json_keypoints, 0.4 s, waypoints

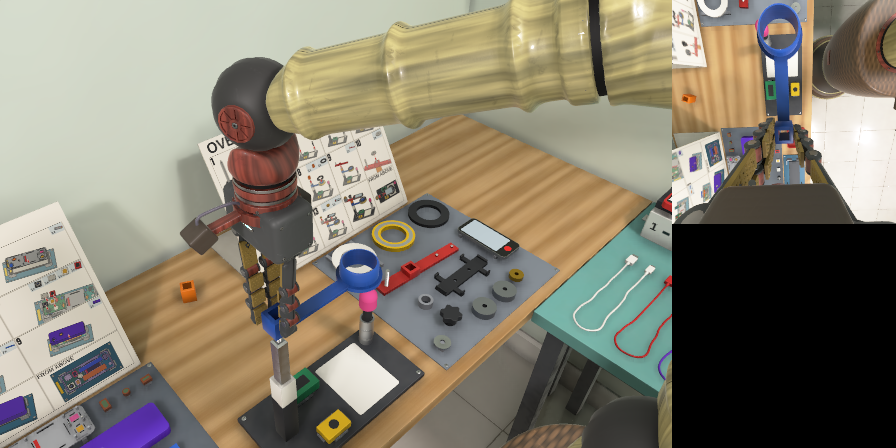R 418 186 276, 0 1 -100, -100 0 0, 27. Base. Camera 32 440 795, 57 -52 -64, -67 -74 0
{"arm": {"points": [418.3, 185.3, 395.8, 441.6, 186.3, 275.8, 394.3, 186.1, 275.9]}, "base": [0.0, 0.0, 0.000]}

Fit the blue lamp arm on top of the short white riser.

{"arm": {"points": [419.1, 186.8, 349.2, 438.5, 186.7, 229.2, 400.2, 186.8, 229.1]}, "base": [-0.2, 0.0, 0.000]}
